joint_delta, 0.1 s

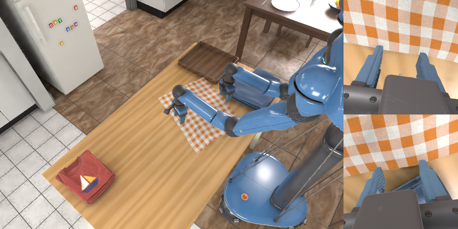R joints -20 12 98 -1 -110 -43, 478 -75 51, 1 -1 -100, 89 -46 1, 57. L joints 1 28 74 0 -102 -114, 602 222 52, 1 0 -100, -92 40 -1, 56. Torso joints 703. Base. Camera 94 893 1213, 38 -46 -80, -79 -62 -2

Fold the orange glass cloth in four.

R502498488502513499500 L500502483500516500500 B500500500
